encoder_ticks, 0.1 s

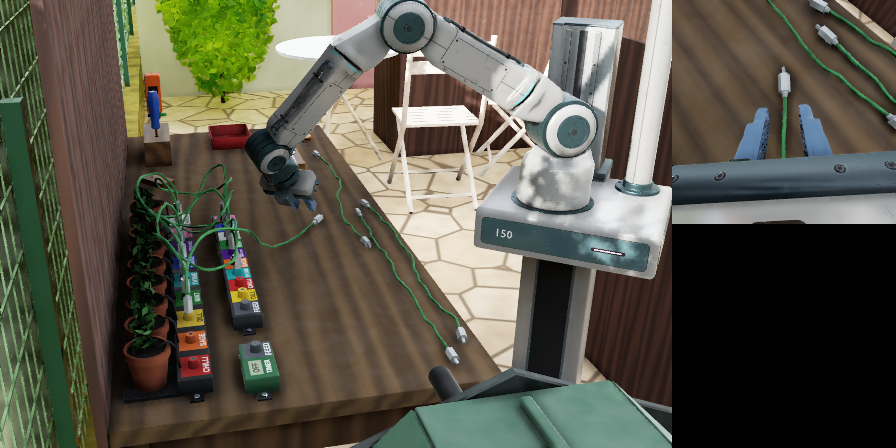R joints 54 52 -6 88 -35 68 -41, 211 -498 72, -68 -3 -73, -5 100 1, 29. Torso joints 562. Base. Camera 1598 255 699, -83 -40 -39, -44 90 0
2666,2638,1977,3050,1654,2817,1581,29,562,0,0,2048

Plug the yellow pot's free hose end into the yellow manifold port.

2662,2646,1972,3052,1642,2813,1581,29,562,0,0,2048
